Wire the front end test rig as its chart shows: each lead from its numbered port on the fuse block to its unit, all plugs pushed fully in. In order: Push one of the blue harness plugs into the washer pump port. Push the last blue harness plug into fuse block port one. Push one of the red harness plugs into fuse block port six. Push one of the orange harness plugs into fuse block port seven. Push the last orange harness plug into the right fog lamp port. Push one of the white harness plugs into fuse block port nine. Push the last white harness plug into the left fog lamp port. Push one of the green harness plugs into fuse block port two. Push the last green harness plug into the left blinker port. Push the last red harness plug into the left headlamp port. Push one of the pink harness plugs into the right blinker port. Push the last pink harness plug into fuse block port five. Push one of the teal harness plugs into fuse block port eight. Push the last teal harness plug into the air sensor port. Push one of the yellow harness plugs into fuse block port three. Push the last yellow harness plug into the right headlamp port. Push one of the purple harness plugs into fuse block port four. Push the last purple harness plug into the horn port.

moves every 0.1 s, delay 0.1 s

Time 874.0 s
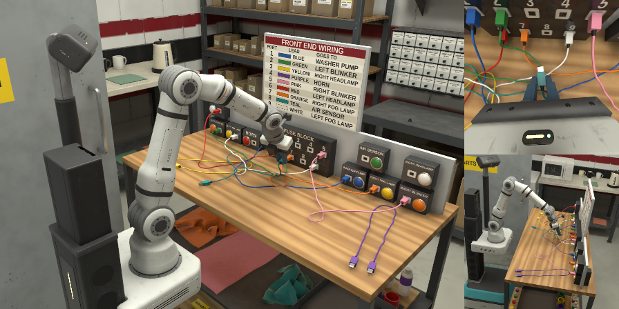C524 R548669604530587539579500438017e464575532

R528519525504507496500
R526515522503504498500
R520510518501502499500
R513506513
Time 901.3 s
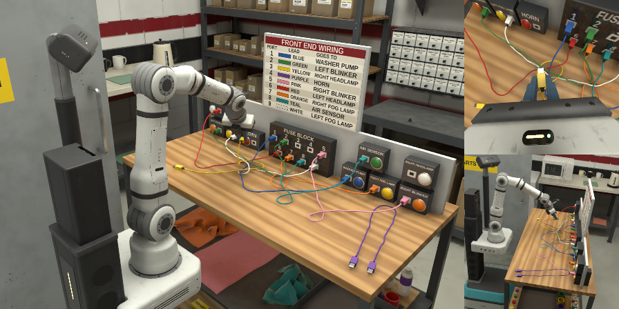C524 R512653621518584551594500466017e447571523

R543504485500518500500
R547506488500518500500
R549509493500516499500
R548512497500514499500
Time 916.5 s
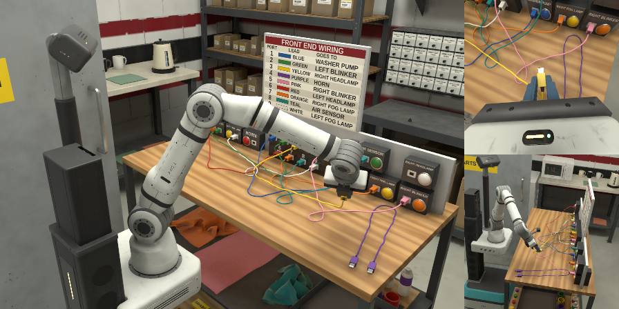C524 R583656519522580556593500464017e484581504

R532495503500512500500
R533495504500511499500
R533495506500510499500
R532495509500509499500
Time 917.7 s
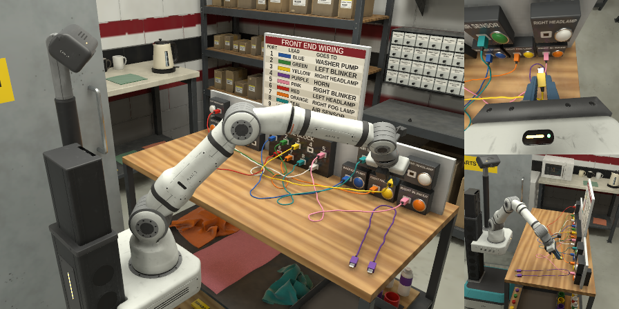C524 R622651532540580545574500433017e505596510

R525502516500503499500
R524504517501502499500
R522505518
R518506516500501500500
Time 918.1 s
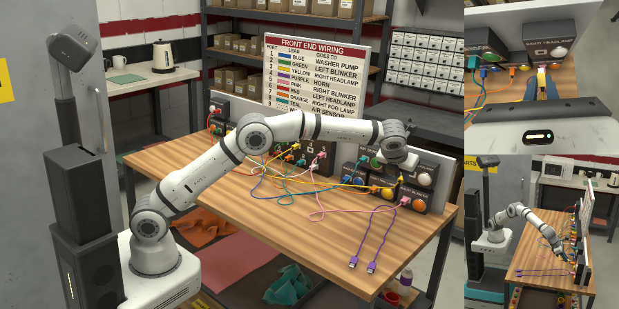C524 R633652539542580544571500430017e514604513

R514505512
R507502507
hold
hold
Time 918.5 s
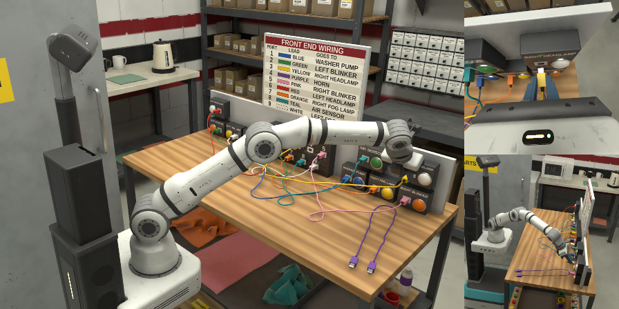C524 R638654543542580543571500430017e520612516

hold
hold
hold
hold
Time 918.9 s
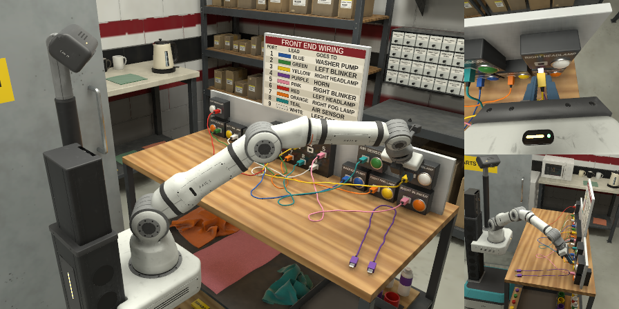C524 R637654543543580543571500429017e520612516

R501499500
R503497501
R504496502
R504498503
R504499503
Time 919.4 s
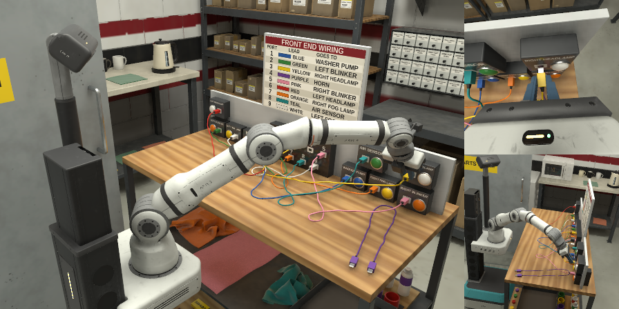C524 R639652544543580543571500429017e521613516

R504500504
R504500504
R505500504
R506500505
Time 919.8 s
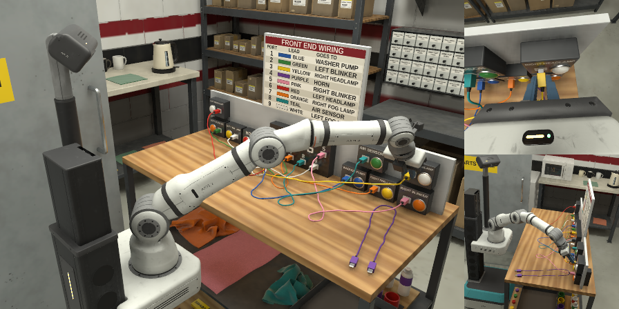C524 R640652545542580543571500429017e523616517

R506500506
R507500506
R508501508
R509501509
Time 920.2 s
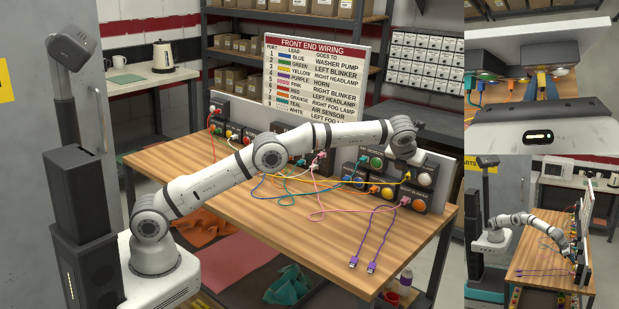C524 R641652546541581542571501430017e525620517

R508501508
R501501501500500499500
hold
hold
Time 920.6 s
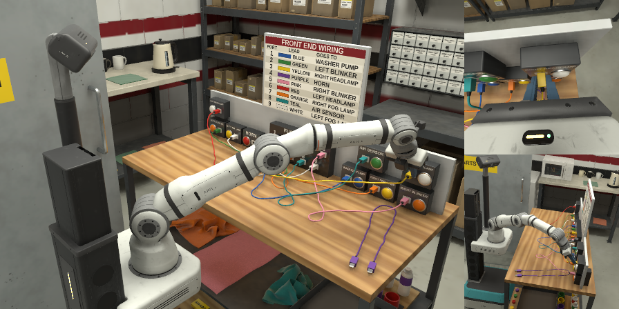C524 R642652546542580542571500429017e526621518

hold
hold
hold
R500501500501500499500
hold
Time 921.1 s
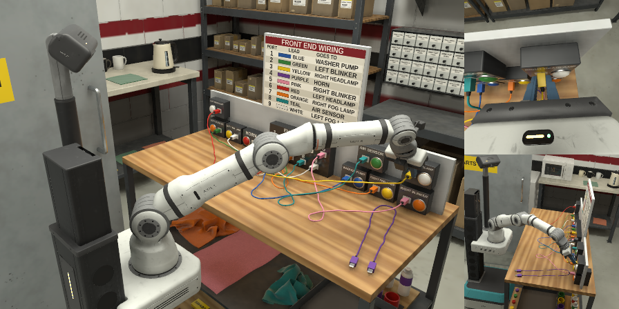C524 R642652546542580542571500429017e526620518

hold
hold
R500500500500500500512
hold
hold
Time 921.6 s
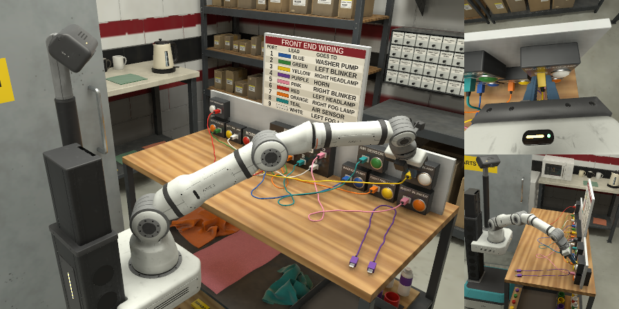C524 R641652546543579543571500429018e525619518

hold
R497495497
R491487491500501500500
R485480484500505500500
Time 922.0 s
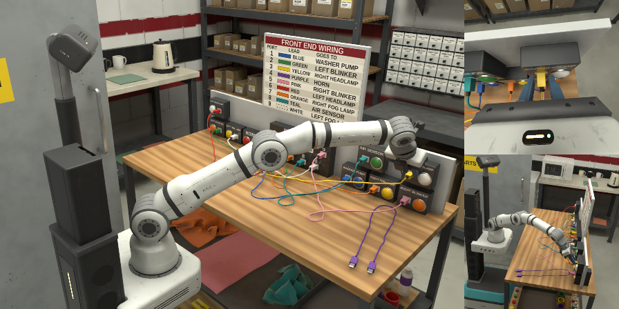C524 R641652546543580543571500429029e524618517

R480479477500511500500
R481485476499516500500
R485494480499519501500
R489502485500519501500
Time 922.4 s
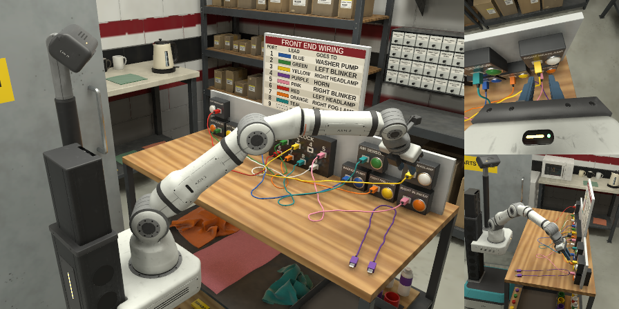C524 R634645538549579536560500420029e513603515

R490506486500519501500
R490505485499520501500
R490505486499520501500
R490506486499520501500
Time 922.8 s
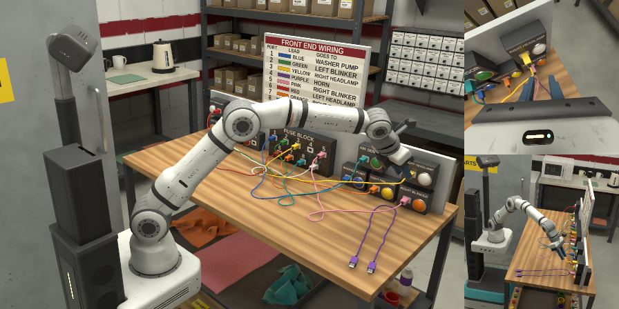C524 R630646531556580521535500406029e504595516

R490506485500519500500
R490505486500519500500
R489505486500520501500
R489506486500520501500
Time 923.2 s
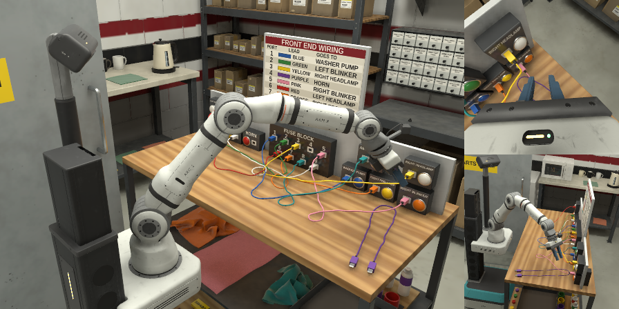C524 R625649525559580504507500400029e499590517

R489506485500520501500
R489505485500520501500
R488505486500520501500
R488506486500519501500
